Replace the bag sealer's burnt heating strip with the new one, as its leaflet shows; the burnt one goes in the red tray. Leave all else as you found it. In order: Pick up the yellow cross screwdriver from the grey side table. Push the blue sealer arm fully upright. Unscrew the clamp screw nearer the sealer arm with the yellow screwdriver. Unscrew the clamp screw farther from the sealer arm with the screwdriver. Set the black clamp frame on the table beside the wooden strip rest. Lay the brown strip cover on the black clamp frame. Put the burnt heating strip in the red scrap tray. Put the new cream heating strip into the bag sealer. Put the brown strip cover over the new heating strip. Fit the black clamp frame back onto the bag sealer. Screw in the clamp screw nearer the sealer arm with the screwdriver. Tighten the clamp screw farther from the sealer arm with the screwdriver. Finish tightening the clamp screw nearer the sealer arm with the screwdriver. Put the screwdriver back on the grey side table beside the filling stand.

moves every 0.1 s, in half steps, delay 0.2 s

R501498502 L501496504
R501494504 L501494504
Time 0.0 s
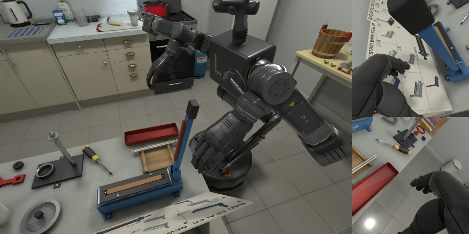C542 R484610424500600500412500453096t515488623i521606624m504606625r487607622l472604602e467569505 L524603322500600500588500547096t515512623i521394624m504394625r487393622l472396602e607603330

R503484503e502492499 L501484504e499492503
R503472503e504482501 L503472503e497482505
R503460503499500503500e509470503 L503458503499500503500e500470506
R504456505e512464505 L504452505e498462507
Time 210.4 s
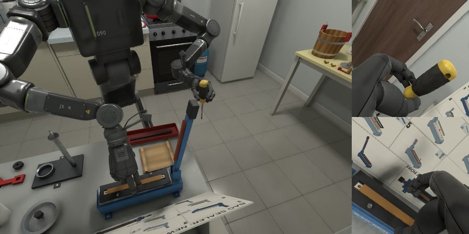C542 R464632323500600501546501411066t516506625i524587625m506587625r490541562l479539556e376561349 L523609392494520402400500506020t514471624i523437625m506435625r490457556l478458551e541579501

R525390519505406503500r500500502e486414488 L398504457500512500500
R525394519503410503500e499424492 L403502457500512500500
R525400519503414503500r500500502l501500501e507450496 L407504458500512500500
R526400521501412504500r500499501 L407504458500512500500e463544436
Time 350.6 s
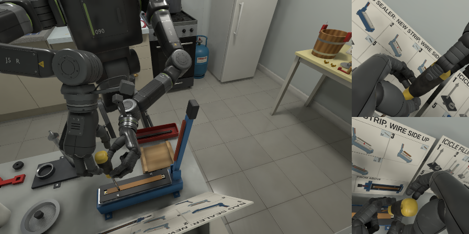C542 R454596317499598518507518402052t515513624i524580625m506580625r490541565l479539559e375537346 L455613318449521417415501552022t515471624i524434625m507435625r490457556l478458551e503590432

R566500548501374497500e506512500 L557498549498480501500
R562500550501378497500 L555500548497482499500
R561500546501382497500 L554500546499482498500e527510533
R554500544502386499500 L549500541499482498500e524506528
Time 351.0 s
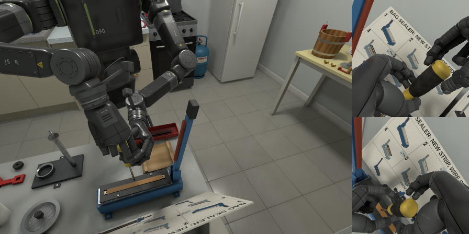C542 R466596325486598511579518441052t515513624i524580625m506580625r490541566l478539560e375538346 L466613327461520410408501540022t515471624i524434625m507435625r490457556l478458551e509593440

R545500536502388499500 L540498534498486501500
R532500530500390500500 L527500525498490501500
R519500519499388498500 L515498514
R506498511499386498500 L504496507
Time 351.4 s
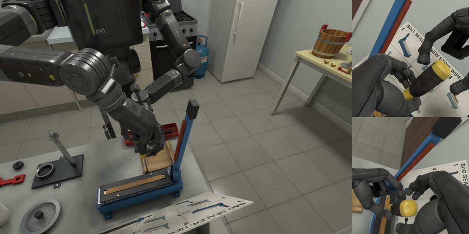C542 R475597332482598498597518513052t515513624i524580625m506580625r490541566l478539560e385543347 L475613333470520407405502531022t515471624i524434625m507435625r490457556l478458551e513595445

R497498505502382499500
R497498505500376500500e596496524
R497498505500374500500 L501498502
R497496503498376501500
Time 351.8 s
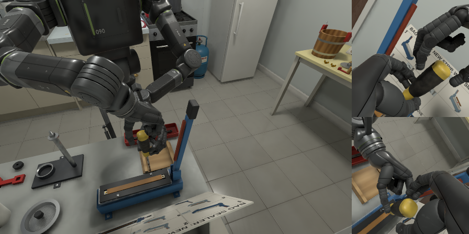C542 R475597333490599487558517580052t515513624i524580625m506580625r490541566l478539560e400546350 L475613334471520407405502530022t515471624i524434625m507435625r490457556l478458551e513595446

R497496503501394502500
R497496503499418503500
R497496503498452501500
R496496501498480501500
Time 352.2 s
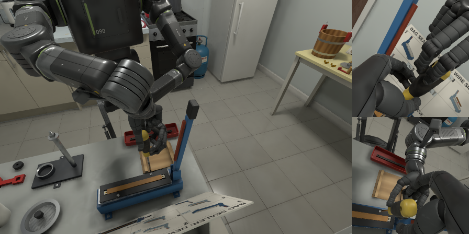C542 R476597333503599484485517597052t515513624i524580625m506580625r490541566l478539560e417543357 L476613334471520406405502530022t515471624i524434625m507435625r490457556l478458551e513595446

hold
hold
hold
hold
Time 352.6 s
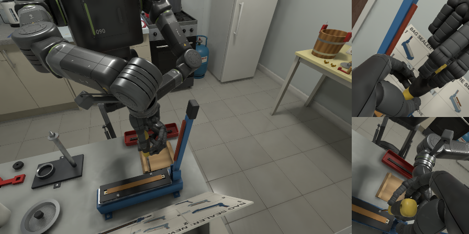C542 R476597333503599483481517597052t515513624i524580625m506580625r490541566l478539560e419543358 L476613334471520407405502530022t515471624i524434625m507435625r490457556l478458551e513595446

hold
L498498501
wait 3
R499500503 L501500502
R499504503500498500500 L501502502
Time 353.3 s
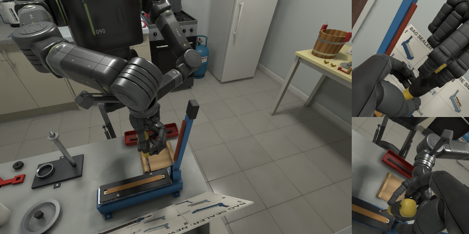C542 R476597333503599483481517597052t515513624i524580625m506580625r490541566l478539560e419543358 L476613334471520407405502530022t515471624i524434625m507435625r490457556l478458551e513595446

R499506503 L501506502500498500500
R497506503 L501508502501498502500
R496504501 L501508502
R496504501 L501504502
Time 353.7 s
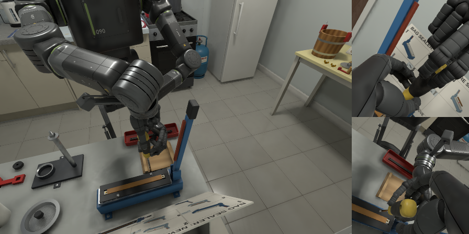C542 R476598333503599484480517597052t515513624i524580625m506580625r490541566l478539560e420543359 L476615334471520406404501529022t515471624i524434625m507435625r490457556l478458551e512596446

hold
hold
hold
L498498501
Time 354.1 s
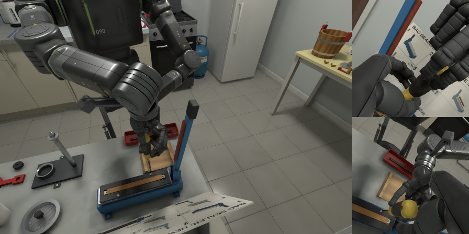C542 R476599332503599483480517597052t515513624i524580625m506580625r490541566l478539560e420544359 L476616334471520406404501529022t515471624i524434625m507435625r490457556l478458551e512596446

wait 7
R497496503
hold
hold
R499498503
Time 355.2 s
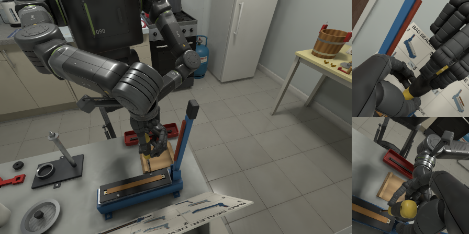C542 R475599332503599483480517597052t515513624i524580625m506580625r490541566l478539560e419544358 L476616334471520406404501529022t515471624i524434625m507435625r490457556l478458551e512596446

hold
R499500503 L499498503
R499502503 L499500503
R499504503 L497502503
